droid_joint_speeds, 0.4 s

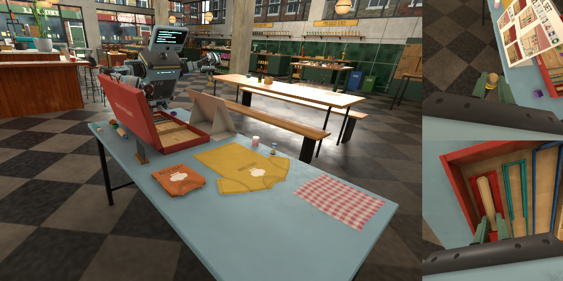R joints 128 59 -114 119 84 -72 -31, 441 -286 36, 1 0 -100, 100 1 1, 17. L joints 152 65 -102 129 -101 65 -131, 514 238 290, 64 -22 -74, -33 -94 0, 25. Torso joints 356. Base. Camera 2016 -975 588, -70 58 -41, 63 78 4

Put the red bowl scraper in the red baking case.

[-0.02, -0.01, -0.01, -0.01, -0.02, 0.02, 0.00, 1.00, 0.00, 0.00, 0.00, 0.00, 0.00, 0.00, 0.00, 0.90, 0.000, 0.000, 0.000, 0.000]
